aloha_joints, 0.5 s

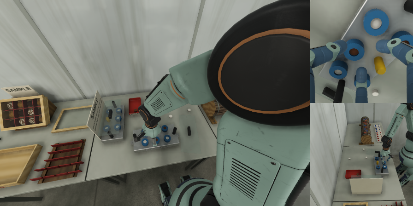R joints -24 10 132 -6 31 29, 300 141 932, -1 0 -100, 100 0 -1, 48, tips 0 -31 146, 28 16 147, -27 16 146. Torso joints 272. Base. Camera 48 190 1519, 63 -17 -75, -25 -97 0
[-0.418, 0.179, 2.306, -0.102, 0.536, 0.504, 0.33, 0.000, -0.031, 0.146, 0.028, 0.016, 0.147, -0.027, 0.016, 0.146, 0.272, 0.000, 0.000, 0.000]

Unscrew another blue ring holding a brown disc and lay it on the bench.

[-0.361, 0.135, 2.333, -0.089, 0.551, -0.299, 0.33, 0.000, -0.031, 0.147, 0.028, 0.015, 0.147, -0.027, 0.016, 0.146, 0.272, 0.000, 0.000, 0.000]
